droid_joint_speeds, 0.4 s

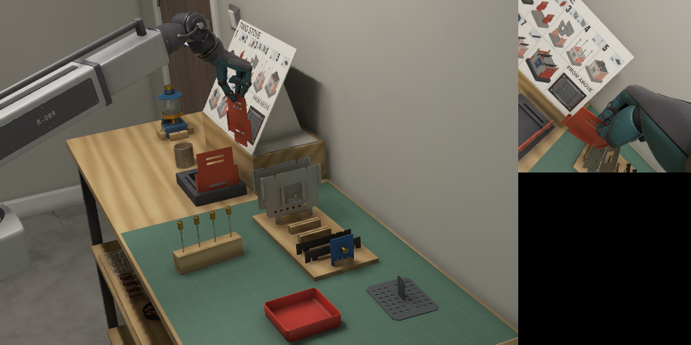R joints -1 100 162 -10 -65 16, 792 -3 299, 0 -1 -100, 97 -24 0, 0, tips 15 41 121, 23 53 121, 7 53 122, -8 29 65, -17 31 57. Torso joints 706. Base. Camera -549 -1551 964, 61 68 -39, 71 -69 -9

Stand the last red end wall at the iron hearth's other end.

[-0.10, -0.02, 0.060, 0.74, 0.02, -1.20, 0.99, 0.000, 0.000, 0.000, 0.000, 0.000, 0.000, 0.000, 0.000, 0.000, 0.000, 0.000, 0.000, 0.000, 0.000, 0.000, 0.000, 0.000, 0.000, 0.000]
